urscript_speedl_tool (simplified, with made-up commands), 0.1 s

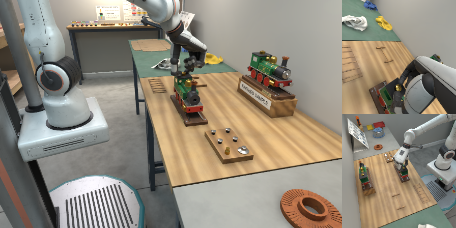R 57 289 845, 0 100 0, 73 0 68, 9, tips 24 42 155, 26 84 156, 9 61 105, -14 57 94, -30 55 85. Base. Camera 1260, 0 48 88, 100 -1 0

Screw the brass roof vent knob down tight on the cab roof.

speedl(in_tool([0.000, -0.003, -0.004, -0.01, 0.01, 0.18]), a=5)
rq_move(255)
set_thumb([0.005, 0.056, -0.020])
set_index([0.006, -0.024, -0.031])
set_middle([0.002, 0.001, -0.017])
set_ring([0.000, 0.000, -0.016])
set_little([0.004, 0.004, -0.015])
set_base([0.000, 0.000, 0.00])
